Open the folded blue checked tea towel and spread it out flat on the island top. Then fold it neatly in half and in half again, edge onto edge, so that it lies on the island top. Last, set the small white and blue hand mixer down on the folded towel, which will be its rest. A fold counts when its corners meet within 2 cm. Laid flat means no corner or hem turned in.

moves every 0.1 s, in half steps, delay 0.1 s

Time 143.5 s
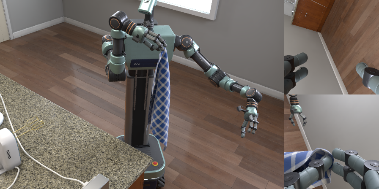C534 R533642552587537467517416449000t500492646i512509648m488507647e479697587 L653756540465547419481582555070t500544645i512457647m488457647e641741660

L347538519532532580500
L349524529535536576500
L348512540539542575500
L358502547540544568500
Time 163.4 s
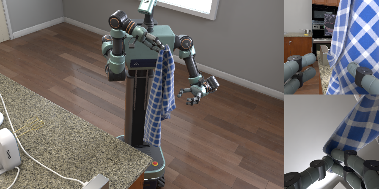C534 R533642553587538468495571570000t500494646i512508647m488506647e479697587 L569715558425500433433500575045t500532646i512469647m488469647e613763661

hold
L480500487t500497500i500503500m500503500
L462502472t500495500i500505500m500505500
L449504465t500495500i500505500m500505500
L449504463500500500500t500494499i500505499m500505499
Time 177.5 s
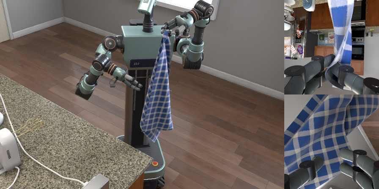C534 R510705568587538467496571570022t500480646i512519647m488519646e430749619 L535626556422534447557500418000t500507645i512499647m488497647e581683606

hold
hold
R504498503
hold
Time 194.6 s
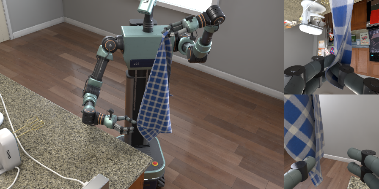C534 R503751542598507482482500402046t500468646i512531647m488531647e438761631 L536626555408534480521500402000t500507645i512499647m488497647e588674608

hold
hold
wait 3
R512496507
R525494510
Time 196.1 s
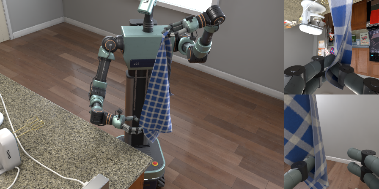C534 R515750540598507481481500402046t500468646i512531647m488531647e448763629 L536626554408534480521500402000t500507645i512499647m488497647e588674608

hold
hold
hold
hold
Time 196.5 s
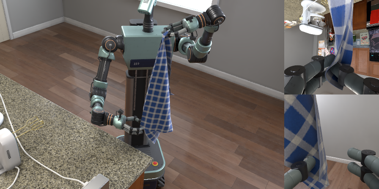C534 R515750540598507481481500402046t500468646i512531647m488531647e448763628 L536626555408534480521500402000t500507645i512499647m488497647e588674608

hold
hold
hold
hold
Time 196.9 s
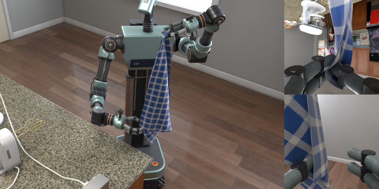C534 R515750540598507481481500402046t500468646i512531647m488531647e448763628 L536626554408534480521500402000t500507645i512499647m488497647e588674608

hold
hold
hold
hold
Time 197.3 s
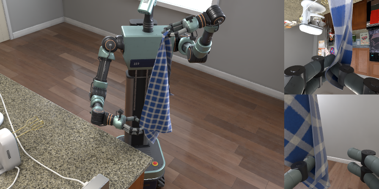C534 R515750540598507481481500402046t500468646i512531647m488531647e448763628 L536626555408534480521500402000t500507645i512499647m488497647e588674608

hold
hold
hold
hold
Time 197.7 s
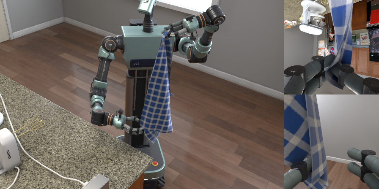C534 R515750540598507481481500402046t500468646i512531647m488531647e448763628 L536626555408534480521500402000t500507645i512499647m488497647e588674608

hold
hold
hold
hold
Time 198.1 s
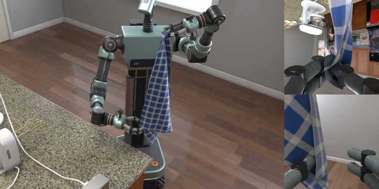C534 R515750540598507481481500402046t500468646i512531647m488531647e448763628 L536626555408534480521500402000t500507645i512499647m488497647e588674608

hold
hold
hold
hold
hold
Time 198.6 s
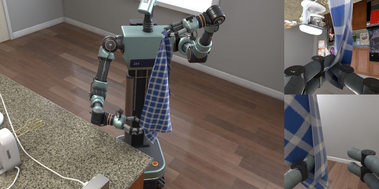C534 R515750540598507481481500402046t500468646i512531647m488531647e448763628 L536626555408534480521500402000t500507645i512499647m488497647e588674608

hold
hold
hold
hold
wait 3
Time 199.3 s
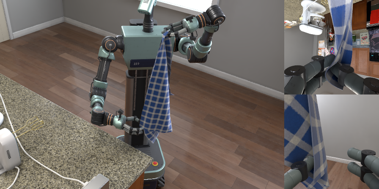C534 R515750540598507481481500402046t500468646i512531647m488531647e448763628 L536626555408534480521500402000t500507645i512499647m488497647e588674608

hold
Rt500505500i500496500m500496500
R502498504t500506500i500495500m500495500
Rt500506500i500495500m500495500
Rt500506500i500495500m500495500
Rt500506500i500495500m500495500
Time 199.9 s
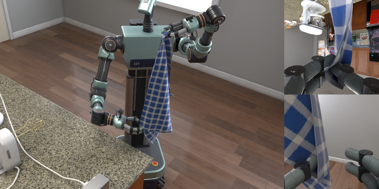C534 R515750540598507481481500402037t500473646i512527647m488527646e448763628 L536626555408534480521500402000t500507645i512499647m488497647e588674608

Rt500506500i500495500m500495500
Rt500506500i500495500m500495500
Rt500506500i500495500m500495500
Rt500506500i500495500m500495500
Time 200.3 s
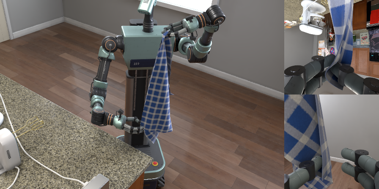C534 R515750540598507481481500402024t500480646i512521647m488521646e448763628 L536626555408534480521500402000t500507645i512499647m488497647e588674608

Rt500506500i500495500m500495500
Rt500506500i500495500m500495500
Rt500506500i500495500m500495500
Rt500506500i500495500m500495500
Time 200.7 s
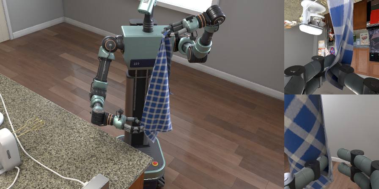C534 R515750540598507481481500402011t500487646i512515647m488515647e448763628 L536626555408534480521500402000t500507645i512499647m488497647e588674608

Rt500506500i500495500m500495500
Rt500506500i500494500m500495500
Rt500506500i500494500m500495500
Rt500505499i500494500m500494500
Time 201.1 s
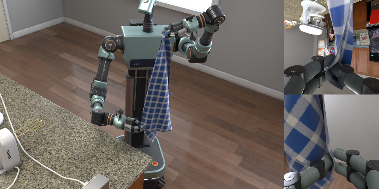C534 R515750540598507481481500402000t500494647i512510647m488511647e448763628 L536626555408534480521500402000t500507645i512499647m488497647e588674608

Rt500503498i500492499m500493499
Ri500491498m500491498
Ri500491498m500491498
Rt500508497i500494498m500495498
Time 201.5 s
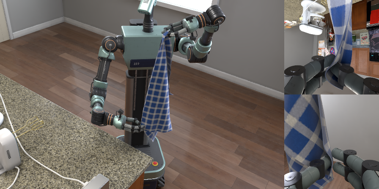C534 R515750540598507481481500402000t500491648i512507648m488508648e448763628 L536626555408534480521500402000t500507645i512499647m488497647e588674608

Rt500513495i500492496m500493496
Rt500518492i500488494m500489494
Rt500519491i500487493m500487494
hold
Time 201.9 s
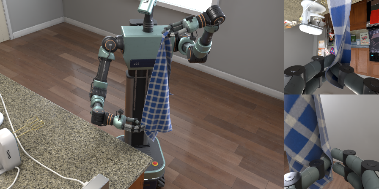C534 R515750540598507481481500402000t500492647i512507648m488508648e448763628 L536626555408534480521500402000t500507645i512499647m488497647e588674608

hold
R502498504i500486494
R503498505
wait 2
R502498504
hold
R502498504
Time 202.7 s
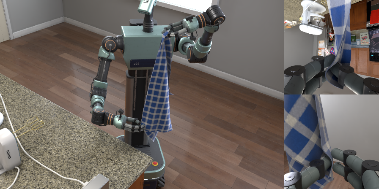C534 R516750540598507481481500402000t500492647i512508648m488508648e449763629 L536626555408534480521500402000t500507645i512499647m488497647e588674608

R502496504
R503496505
hold
hold
R502498504
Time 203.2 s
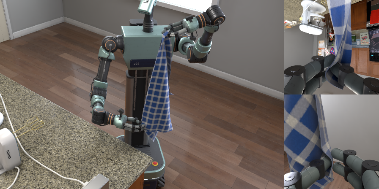C534 R516750541598507481481500402000t500492647i512508648m488508648e449763629 L536626555408534480521500402000t500507645i512499647m488497647e588674608

hold
hold
R500498504
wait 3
R490500512501496506500 L512510497500498500500
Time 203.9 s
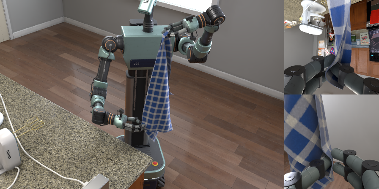C534 R516750541598507481481500402000t500492647i512508648m488508648e449763629 L536626555408534480521500402000t500507645i512499647m488497647e588674608

R476502525501492515500 L524524486t500487494i500510495
R462504536502488523500i500485493 L534538479497498499500
R454504542505486529500t500519491 L540550476497498499500
R448506548509488531500m500486494 L541562475499498498500
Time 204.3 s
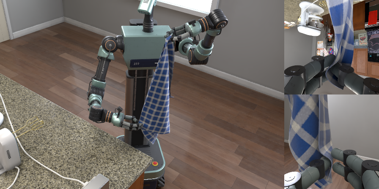C534 R511751545598517486486499401000t500492647i512508648m488508648e443762630 L541631551408534479522500403000t500507645i512499647m488497647e590678607

R445506551509490533500 L543572475501500497500
R446506549510494531500 L540576478501500497500
R447506546511498532500 L539580479501500497500
R449508542510500531500 L535580481501502497500
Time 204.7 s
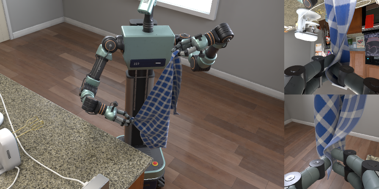C534 R499753555592540495493503400000t500492647i512507648m488508648e431758632 L550647545409536478523499403000t500507645i512499647m488497647e595688607

R452508539510504529500 L533580482501502497500
R458508536510506529500 L532580482501500497500
R459508535509506527500 L530582483m500512494
R462508532508506525500 L530582483502500499500
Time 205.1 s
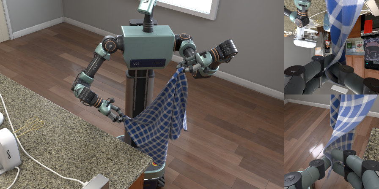C534 R489756564580560496488509401000t500492647i512507648m488508648e420753635 L557665540410537479522500403000t500507645i512499647m488497647e598700607

R463510529508508525500 L526582485504500498500
R465510528508508525500 L524584486
R466510530508508525500 L523588487502498499500
R468508526505506524500 L520586490502498499500
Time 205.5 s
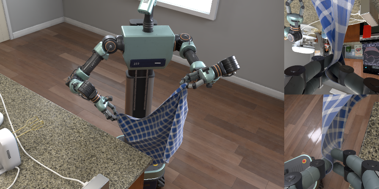C534 R480759570567574496481512403000t500493647i512507648m488508648e411748639 L562683536410538480523501403000t500507645i512499647m488497647e601710609

R468508526504506522500 L517586494
R470508526504508522500 L513586494
R472508525503508521500 L511586495
R471508523503508521500 L509590496
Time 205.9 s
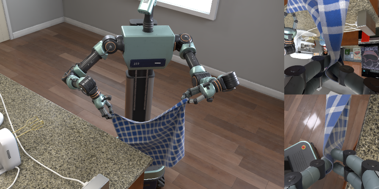C534 R473761575553585496473512404000t500493647i512507648m488508648e406743641 L566702534410539479523502403000t500507645i512499647m488497647e602720613

R473508522503506521500 L507590497502498499500
R475508521503506521500 L507588497502496499500
R474508519502506519500 L507590497500496500500
R475506517502506517500 L505588496500496500500
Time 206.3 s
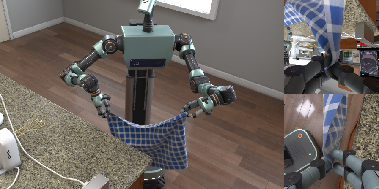C534 R467764579539592495467509406000t500493647i512507648m488508648e403740643 L567722532411539478525503403000t500507645i512499647m488497647e602729617

R475506517502506517500 L503588496499494498500
R477506516502506517500 L501588497499492498500
R477506516502506517500 L501590497499492498500
R479506512500506513500 L501584497500492496500
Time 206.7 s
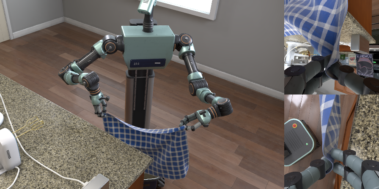C534 R461765582527596495462506408000t500493647i512507648m488508648e401739644 L568742531412540475529502404000t500507645i512499647m488497647e601737621

R481506511500506513500 L499578498500492496500
R485504510501504511500 L498564501
R489502510501504506500 L500548500499496498500
L500526500499496498500
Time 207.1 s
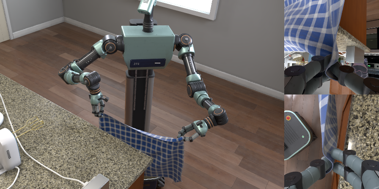C534 R457767584517598495458502410000t500493647i512507648m488508648e401739645 L567759530414541471533502406000t500507645i512499647m488497647e600742624

hold
hold
L502496504
hold
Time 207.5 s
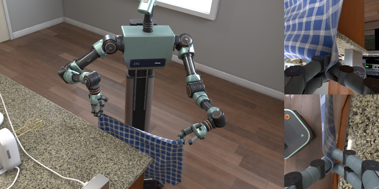C534 R456767584516599494456502410000t500493647i512507648m488508648e400738646 L567763529415542469535501406000t500507645i512499647m488497647e599744625

hold
hold
L502496504
R499498503
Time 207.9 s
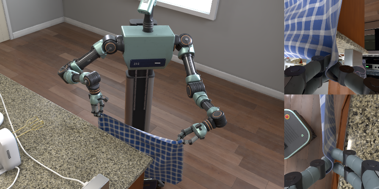C534 R456767584516599494456502410000t500493647i512507648m488508648e400738646 L567763529415542469535501406000t500507645i512499647m488497647e599744625

hold
hold
hold
hold
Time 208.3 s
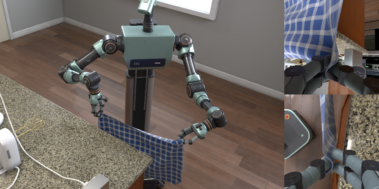C534 R456767584516599494456502410000t500493647i512507648m488508648e400737646 L568763529415542469535501406000t500507645i512499647m488497647e599744625

hold
hold
hold
hold
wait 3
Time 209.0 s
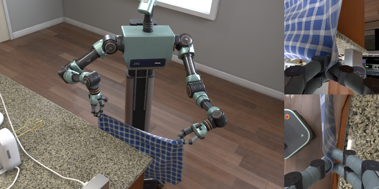C534 R456767584516599494456502410000t500493647i512507648m488508648e400737646 L568763529415542469535501406000t500507645i512499647m488497647e599744625

hold
hold
hold
hold
R487498495498496505500 L493502503509498505500
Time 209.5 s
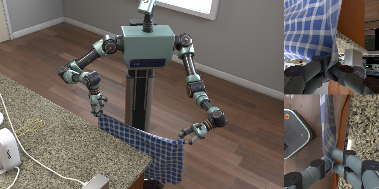C534 R456767584516599494456502410000t500493647i512507648m488508648e400737646 L568763529415542469535501406000t500507645i512499647m488497647e599744625

R472500487498494510500 L484506503517498512500
R458500478497494512500 L474508502523496515500
R451500473495494513500 L468510502528494517500
R449500469495494513500 L464512504531492518500
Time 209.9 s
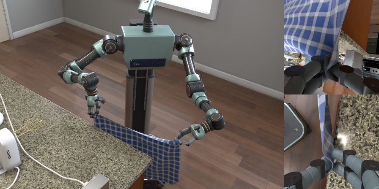C534 R449768580509599493460498408000t500493647i512507648m488508648e400737645 L563764529412538472536517408000t500507645i512498647m488497647e598742624

R448500467495494513500 L463512502533490517500
R449500465495494512500 L464512500533490517500
R448502461494494510500 L465512497533488517500
R447502459493494508500 L462510494532488516500
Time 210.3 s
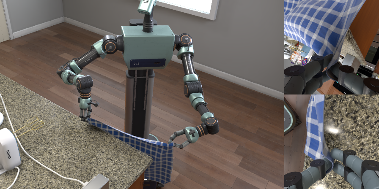C534 R438769572501600490465491407000t500493647i512507648m488508648e399735643 L555768529409533475538544419000t500507646i512498647m488497647e594742622

R446502457491496509500 L459512493531488514500
R447502455491496509500 L460512491533486513500
R448502452491496509500 L459514489533484513500
R450502448490496507500 L461510488532484511500
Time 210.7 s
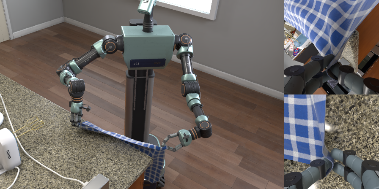C534 R425770561496599485469484406000t500493647i512507648m488508648e399734642 L546771527408530473540566437000t500507646i512498647m488497647e590740621

R452504448488494508500 L462510485532484511500
R453504445487494506500 L463510484532482511500
R455504444487494506500 L466510485531482509500
R458506440486492509500 L468510484531480509500
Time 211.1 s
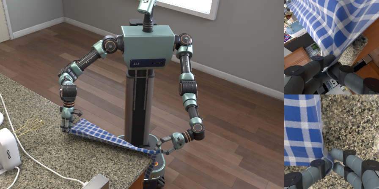C534 R415771549492597477473476407000t500493647i512507648m488508648e402736638 L537774523409529469540582460000t500507645i512498647m488498647e585738618

R462506436486492511500 L470506484531480509500
R464508431486492511500 L470508484530480507500
R463508429487492515500 L470506484528480507500
R464508426487492520500 L471506481523478507500
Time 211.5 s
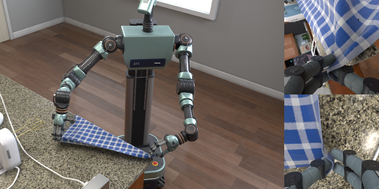C534 R406773534487594467481465408000t500493647i512507648m488508648e408740631 L530776518413531463539591486000t500507645i512498647m488498647e581735617

R469510426489492523500 L472504480520480504500
R473510426493492523500 L475504481513480500500
R477510425498492519500 L475502481510480497500
R477510425495490509500 L475504481506480495500
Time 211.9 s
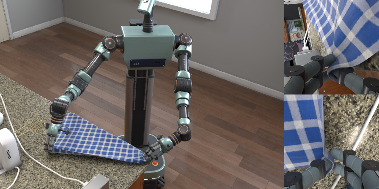C534 R399776517476589461493458409000t500493647i512507648m488508648e420742619 L524778512418535454537593504000t500507645i512498647m488498647e577732615

R474512428494490501500 L478500482502482495500
R478510442491492495500 L482500486499486494500
R486506458491494495500 L487498491499488494500
R494500478492496497500 L495496498t500489494i500510495m500510495
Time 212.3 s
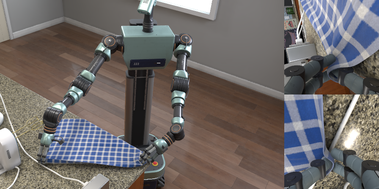C534 R394779502479587456499455411000t500493647i512507648m488508648e428733605 L519779507426539446541591510000t500506645i512498647m488498647e572731615

Lt500491496i500509496m500508496
R500496504 Lt500490495m500509496
Lt500492496i500508496m500507496
Lt500494497i500506497m500506497
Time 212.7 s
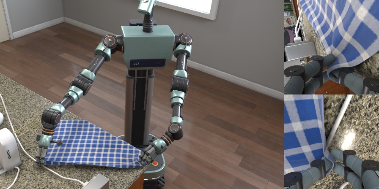C534 R393780500480586454500453412000t500493647i512507648m488508648e429730603 L519779507427540444541590511000t500507645i512497647m488498647e571730615

hold
hold
hold
hold
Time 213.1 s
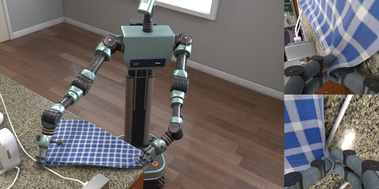C534 R393780500480586454499453412000t500493647i512507648m488508648e429730603 L519779507427540444541590511000t500507645i512497647m488498647e571730615

hold
hold
hold
hold
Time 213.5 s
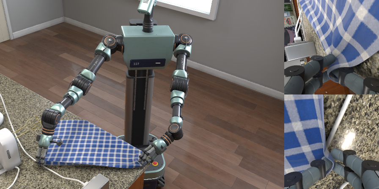C534 R393780500480586454499453412000t500493647i512507648m488508648e429730603 L519779507427540444541590511000t500507645i512497647m488498647e571730615

hold
hold
hold
hold
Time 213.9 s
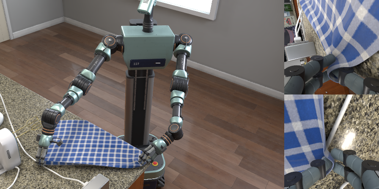C534 R393780500480586454499453412000t500493647i512507648m488508648e429730603 L519779507427540444541590511000t500507645i512497647m488498647e571730615

hold
Lt500493497
R503496505 Li500507497
R509498509 Lm500507497
R512500512 Lt500492497
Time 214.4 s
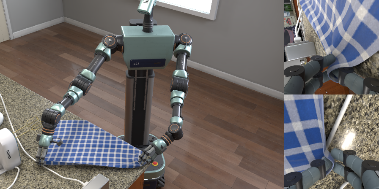C534 R393780500480586454499453412000t500493647i512507648m488508648e429730604 L519779507427540444541590511000t500507645i512497647m488498647e571730615

R512500512
R512500510
Lt500494497i500506497m500506497
hold
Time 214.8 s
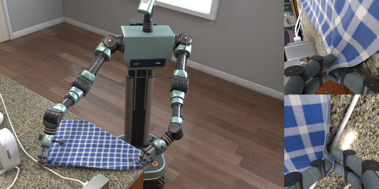C534 R395780502480586454499453412000t500494647i512507648m488508648e428733606 L519779507427540444541590511000t500506646i512497647m488497647e571730615

hold
hold
hold
hold
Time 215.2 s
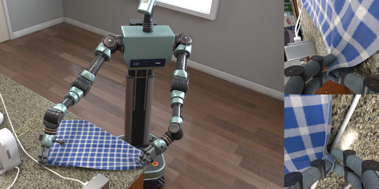C534 R396780502480586454499453412000t500494647i512507648m488508648e429734606 L519779507427540444541590511000t500507645i512497647m488498647e571730615

hold
hold
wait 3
R503496501
R502492499t500508495i500495497m500495497
